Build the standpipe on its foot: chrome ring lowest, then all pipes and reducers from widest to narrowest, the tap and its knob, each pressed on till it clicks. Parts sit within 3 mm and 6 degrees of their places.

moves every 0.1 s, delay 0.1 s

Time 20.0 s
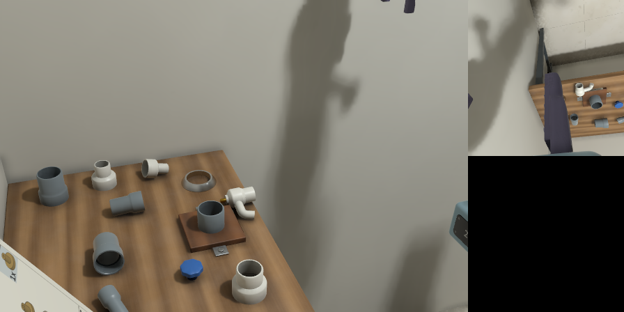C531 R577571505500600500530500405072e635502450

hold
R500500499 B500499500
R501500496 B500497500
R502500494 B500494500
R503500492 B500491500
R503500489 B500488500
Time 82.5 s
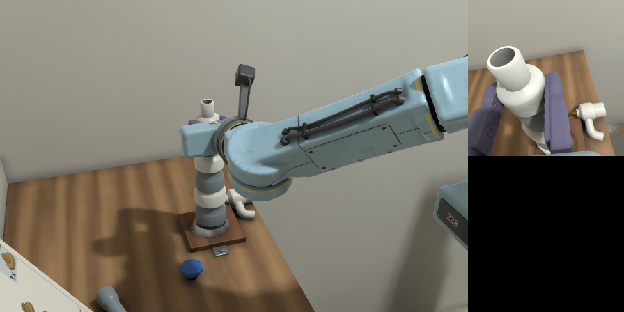C531 R490599447470521593595501530037e578553387

hold
R500504500500500498500
R500499499500500500500
R500498499
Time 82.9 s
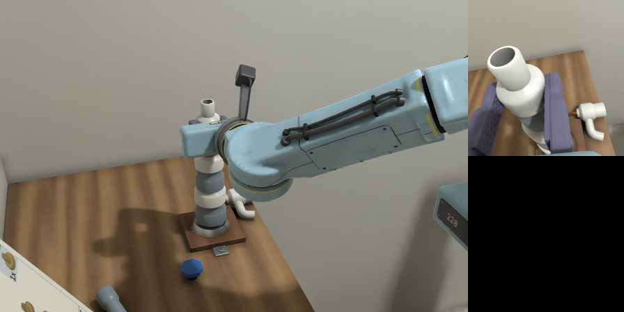C531 R490599447470520593595501530037e578553387

R500498500500500500500
hold
hold
R501498500500500501511
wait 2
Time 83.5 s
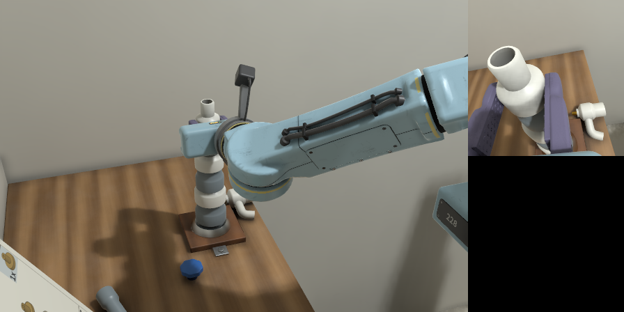C531 R490599447470521593595501530037e579553387

hold
hold
hold
R505505489498499499500
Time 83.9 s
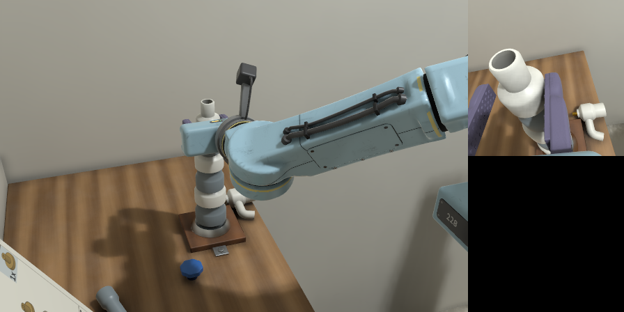C531 R490598447470520593595501530048e579553387

R509511477495498498500
R504519465491496496500e510497495
R494526460487494495500
R484529462485493495500
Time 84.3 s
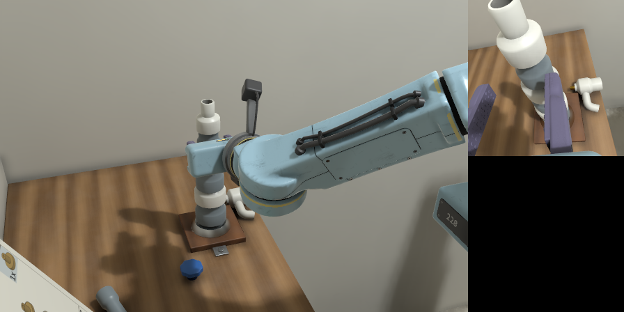C531 R492604436467531589594501535048e582552386

R476529469484492494500
R470530475484492494500
R466530478484492494500
R465530478484492494500
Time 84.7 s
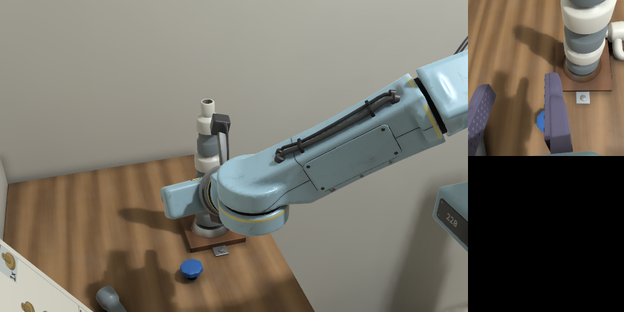C531 R481617422461553575589502545048e575553390

R465529478484492494490
R465529478483493494500
R466529479483493495500
R465529479483492495500
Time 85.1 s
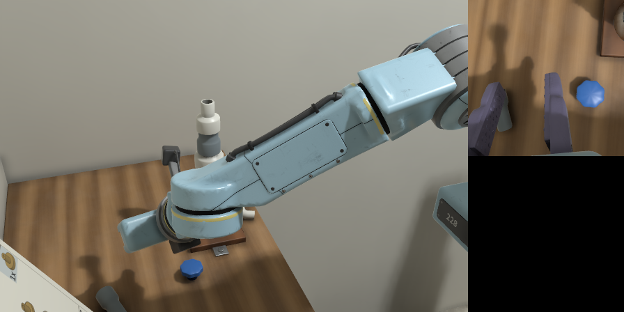C531 R467630412460573556584506553038e562559400

R467528479485492494500
R474522485488494495500
R483515490491496497500
R492506495
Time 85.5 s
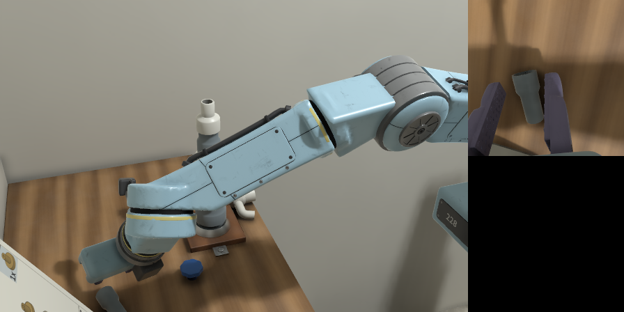C531 R454640404462585536580511560038e549572409

R497503499498499500500
hold
R499499501
hold
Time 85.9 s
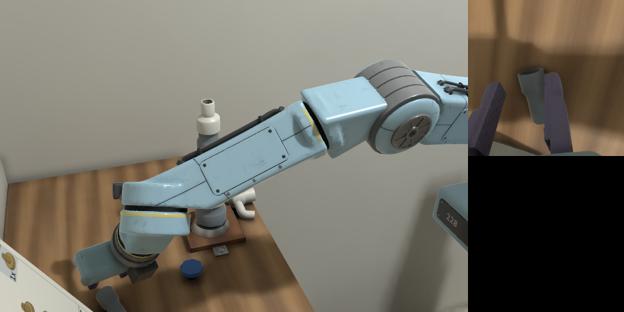C531 R453641404461586533579512560038e547574411

hold
R499508499
R498516498
R498521497500501500500
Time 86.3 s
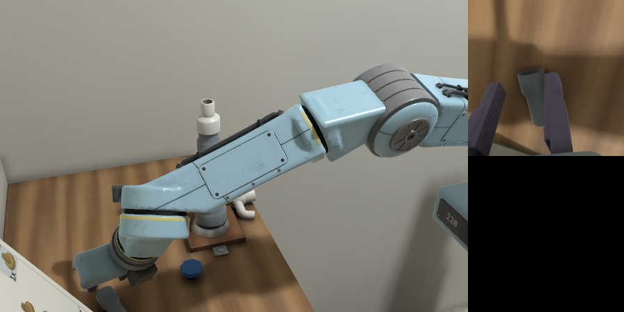C531 R453644403461586533579512560038e547575411

R498519497
R497514497
R497509499500500500479
R498504499
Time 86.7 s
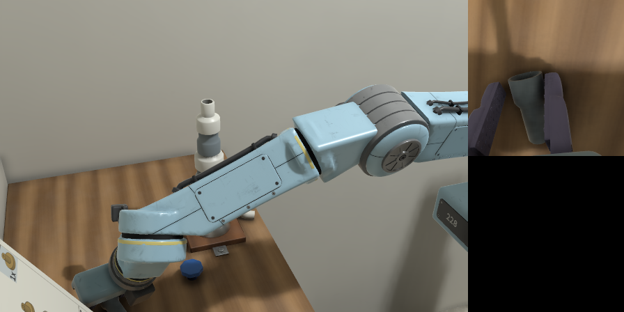C531 R452651402462586533579512560038e545582411

hold
R499499499
hold
R500500500
